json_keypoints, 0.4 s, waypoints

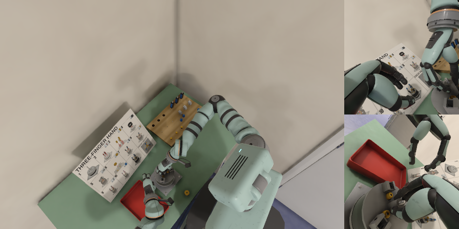R 385 -33 919, 3 0 -100, 49 87 2, 9, tips 13 29 104, 20 51 105, 5 51 105. L 407 50 972, 29 -47 -83, -79 37 -48, 24, tips 13 -21 104, 18 -58 105, 4 -58 105. Base. Camera 130 259 2086, 30 -44 -85, -84 -54 -1
{"right": {"points": [380.6, -33.8, 1038.5, 377.4, -46.1, 918.3, 391.8, -20.3, 918.9], "thumb": [12.7, 28.7, 104.0], "index": [19.7, 50.7, 105.1], "middle": [4.8, 50.9, 104.9]}, "left": {"points": [371.3, 106.2, 1071.6, 389.0, 58.2, 960.8, 424.1, 42.0, 982.3], "thumb": [12.7, -20.8, 104.4], "index": [17.8, -57.7, 105.5], "middle": [3.5, -57.6, 105.1]}, "base": [0.0, 0.0, 0.000]}

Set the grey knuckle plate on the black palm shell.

{"right": {"points": [380.6, -33.6, 1037.6, 375.7, -49.2, 917.3, 393.7, -16.9, 918.1], "thumb": [12.5, 25.4, 104.1], "index": [20.0, 54.9, 105.1], "middle": [4.8, 55.1, 105.1]}, "left": {"points": [371.2, 106.1, 1071.7, 388.9, 58.2, 960.9, 423.9, 42.1, 982.3], "thumb": [13.1, -20.7, 104.1], "index": [17.7, -57.5, 106.2], "middle": [3.5, -57.8, 105.2]}}
